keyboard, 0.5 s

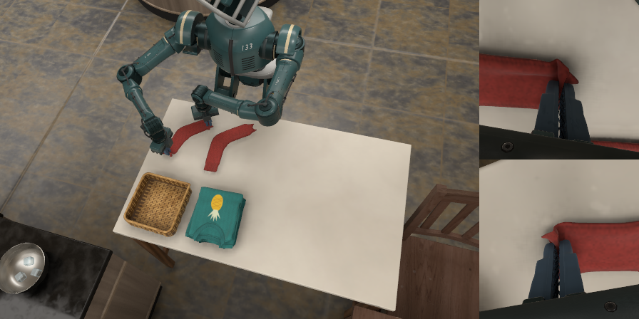R -432 1392 777, 1 100 -1, 36 1 93, 4. L -256 1392 918, 0 100 -1, 98 0 22, 4. Base. Camera 1407, -7 88 46, 100 8 0

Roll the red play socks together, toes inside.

R> d11 r37 s3 L> d9 r37 s2
